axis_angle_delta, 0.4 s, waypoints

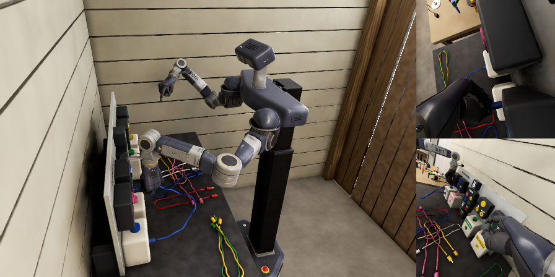R 401 -427 335, 12 32 -94, 76 58 30, 0, tips 33 78 94, 29 110 121, 6 41 64, -10 38 59, -22 37 54. L 583 228 233, 28 -54 -79, 28 -75 60, 2, tips 12 -36 125, 24 -52 126, 7 -55 126, -10 -41 62, -21 -40 56. Base. Camera 568 1184 1014, -22 -83 -51, -97 24 2

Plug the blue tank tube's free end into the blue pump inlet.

right position: 0.5 0.0 -0.2; rotation: -0.01 1.00 0.00 0.3; thumb: 0.0 0.0 0.1; index: 0.0 0.0 0.0; middle: 0.0 0.0 0.0; ring: 0.0 0.0 0.0; little: 0.0 0.0 0.0
left position: 2.5 -0.4 -0.2; rotation: -0.21 -0.96 0.16 1.3; gripper: 0.0; thumb: 0.3 -1.2 -0.4; index: 0.0 0.6 -0.2; middle: -0.1 0.7 -0.3; ring: 0.0 0.0 0.0; little: 0.0 0.0 0.0
base: 0.1 0.0 0.0
